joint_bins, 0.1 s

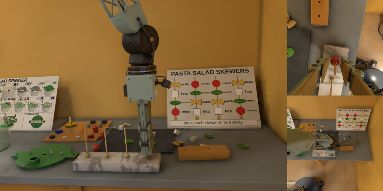R joints -15 37 113 0 31 48, 708 178 79, 0 0 -100, -55 -84 0, 34. Torso joints 155. Base. Camera 405 -496 404, 40 89 -21, 90 -42 -6

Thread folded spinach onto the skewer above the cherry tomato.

128 124 126 128 134 132 49 128 128 128 128
